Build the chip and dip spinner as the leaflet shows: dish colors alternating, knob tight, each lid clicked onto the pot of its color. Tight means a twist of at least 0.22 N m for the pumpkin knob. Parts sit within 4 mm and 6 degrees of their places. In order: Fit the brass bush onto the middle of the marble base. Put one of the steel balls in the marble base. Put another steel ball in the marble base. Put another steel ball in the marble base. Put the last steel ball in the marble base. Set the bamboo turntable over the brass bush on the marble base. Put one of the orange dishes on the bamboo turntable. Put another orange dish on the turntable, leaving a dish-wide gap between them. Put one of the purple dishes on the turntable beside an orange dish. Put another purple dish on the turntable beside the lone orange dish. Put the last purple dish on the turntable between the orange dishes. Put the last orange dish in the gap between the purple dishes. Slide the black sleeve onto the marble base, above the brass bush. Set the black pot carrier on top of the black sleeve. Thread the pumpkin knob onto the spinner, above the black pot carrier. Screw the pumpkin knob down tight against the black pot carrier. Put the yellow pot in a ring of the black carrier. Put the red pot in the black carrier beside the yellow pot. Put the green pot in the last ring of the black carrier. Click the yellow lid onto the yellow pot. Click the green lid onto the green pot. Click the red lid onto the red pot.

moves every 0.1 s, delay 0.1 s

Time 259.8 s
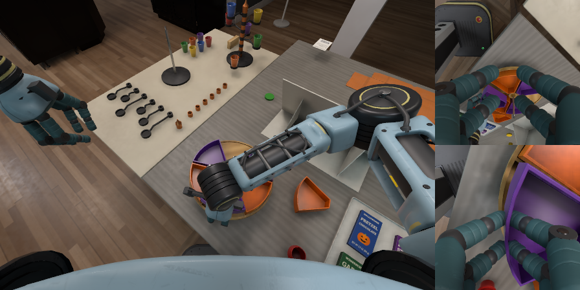C557 R503634283504600506526493596000t519493630i519506630m481506631r481493630e571560304 L426579310526597499500501600016t518516631i519484631m481484631r481516631e374546248 E500557

R501525499
R501523499
R501518498
R501512499
R501507499
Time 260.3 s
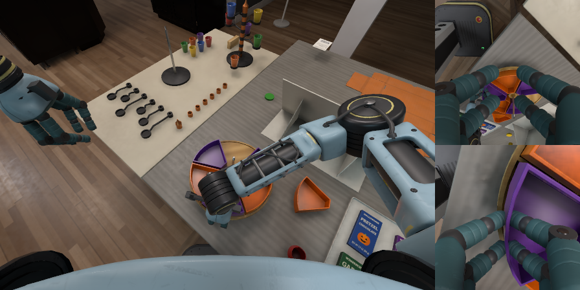C557 R504643284504600506527493596000t519493630i519506630m481506631r481493630e570565303 L426579311526597499500501600016t518516631i519484631m481484631r481516631e374546248 E500557

hold
hold
hold
hold
hold
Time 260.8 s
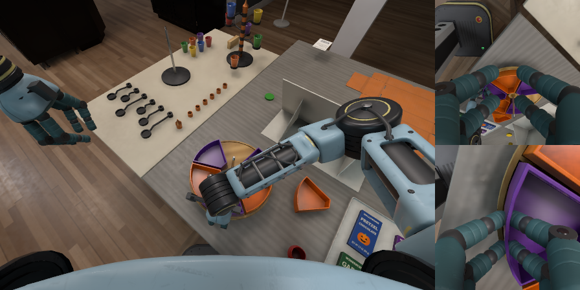C557 R504645284504600507527493596000t519493630i519506630m481506631r481493630e570566302 L426579311526597499500501600016t518516631i519484631m481484631r481516631e374546248 E500557

hold
R501496499e498494502
R501493499e499493502
R501492499
hold
hold
